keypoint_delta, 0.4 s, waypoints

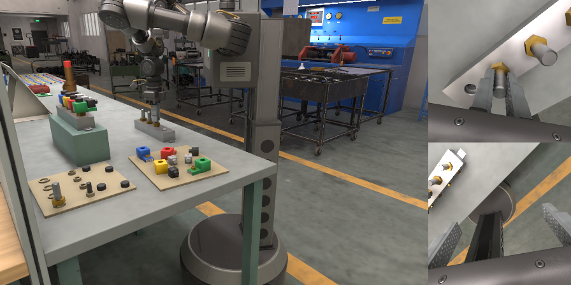R -254 90 1479, 0 100 0, -13 0 99, 110. L -243 326 1230, 0 100 0, 21 0 98, 16. Base. Camera 1253, 0 33 94, 100 0 0

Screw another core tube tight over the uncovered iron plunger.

R500500500 L499502499475500507527500493 B500500500
